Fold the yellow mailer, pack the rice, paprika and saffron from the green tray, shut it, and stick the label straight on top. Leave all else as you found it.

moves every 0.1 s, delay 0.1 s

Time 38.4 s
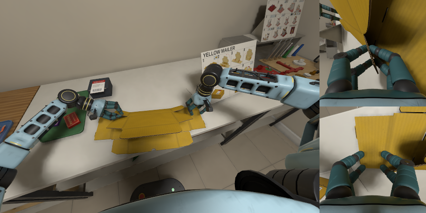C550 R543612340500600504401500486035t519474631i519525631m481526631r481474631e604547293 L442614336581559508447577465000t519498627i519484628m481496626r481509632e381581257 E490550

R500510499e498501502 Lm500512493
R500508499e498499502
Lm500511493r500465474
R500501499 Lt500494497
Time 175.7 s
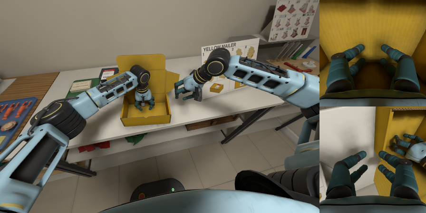C550 R520592349467590528406468489024t519479631i519520631m481520630r481480631e603549294 L474620354500600504400500491035t519526631i519474631m481474631r481526631e423565294 E490550

R472505497512503482500t500509497i500486495m500486495r500514495
R473507497513503483500t500497502i500507503m500505502r500493503
R475511497514503485500
R481520499516503490500 L499509498i500498500
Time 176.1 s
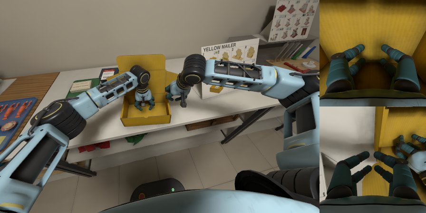C550 R510594348489589544401493490011t519485629i519512629m481512629r481488629e588546306 L474620354500600504400500491035t519526631i519474631m481474631r481526631e423566293 E490550

R487529502518502496500 Lt501504501
R491533503517501500500
R494532503516500502500e494514503
R496528503512499502500e496513502 Le496506498
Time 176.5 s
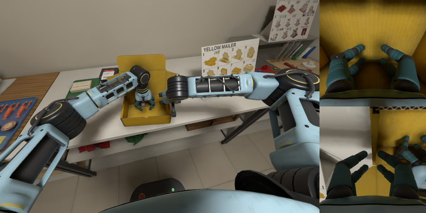C550 R506602349496581559400500492021t519481631i519519631m481518631r481481631e584550309 L474620354500600504400501491036t519526631i519474631m481474631r481526631e423566293 E490550

R497524503510499501500
R498521504508499501500
R499520504507500501500
R499514503
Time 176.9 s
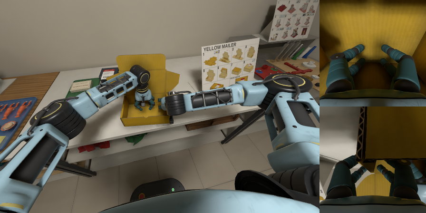C550 R505611351494571570400500492021t519481631i519519631m481518631r481481631e582555310 L474620354500600504400501491036t519526631i519474631m481474631r481526631e423565293 E490550

R499507501502500500500 Lt501504502
hold
Rt500505500i500494500m500496500r500506500
Lt501505502
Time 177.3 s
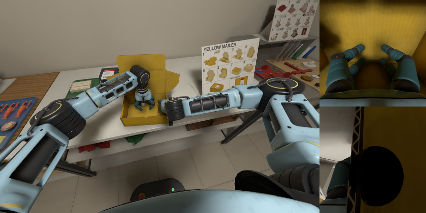C550 R505614352494569572400500492021t519481631i519519631m481518631r481481631e582556310 L474620354500600504400501491036t519526631i519474631m481474631r481526631e423565293 E490550

hold
Rt500505500i500494500m500496500r500506500
Rt500505500i500494500m500496501r500501500
Rt499500500i500494500
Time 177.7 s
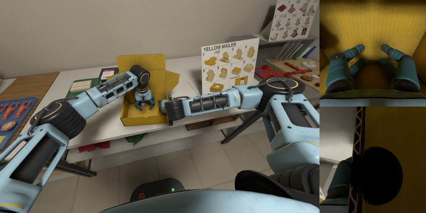C550 R505614352494570572400500492011t519486631i519513631m481514631r481486632e582556310 L474620354500600504400500491036t519526631i519474631m481474631r481526631e423565293 E490550

Ri500499499m500496500 Li500499501
Rt500499499i500500499m500494499
hold
Ri500499500m500499500r500502499
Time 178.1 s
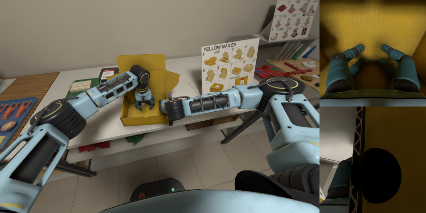C550 R505614352494570572400500492009t518486631i519511631m481510631r481486632e582556310 L474620354500600504400501491036t519526631i519474631m481474631r481526631e423565293 E490550

Rt500509496i500486494m500488494r500515493
Rt500517492i500474486m500476486r500527486 Lt500505502i500499500
Rt500523489i500468479m500468479r500534479 Li500499500
Rt500521489m500469479 Li500499500
Rt500520490 Li500499500
Li500501500
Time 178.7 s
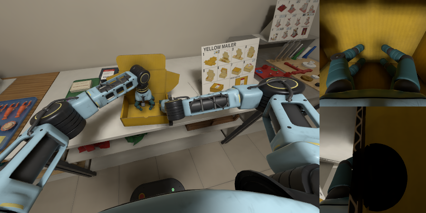C550 R505614352494570572400500492003t518489630i519508630m481508630r481488631e582556310 L474620354500600504400500490036t519526631i519474631m481474631r481526631e423565293 E490550

Li500501500
hold
hold
Lt501504502
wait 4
Lt501505501
hold
hold
R499502499t500517492i500473483m500473483r500528484 Li500499500
R499504499t500515493i500475485m500475485r500526486
R499507499t500514494i500477486m500477486r500524487
R499509500t500513495i500479488m500478488r500522489
R500511500t500512495m500479488 Lt501504502
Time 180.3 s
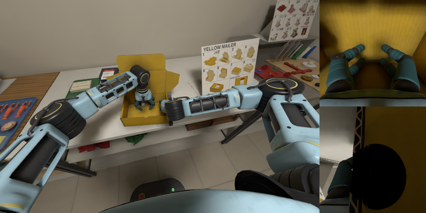C550 R505614352494569572400500492003t518488630i519508630m481508630r481488631e582556310 L474620354500600505400501491036t519526631i519474631m481474631r481526631e423565294 E490550

R500513500i500481490m500481490r500521490
R500513500
R500513500i500482490r500520490
Rm500482490
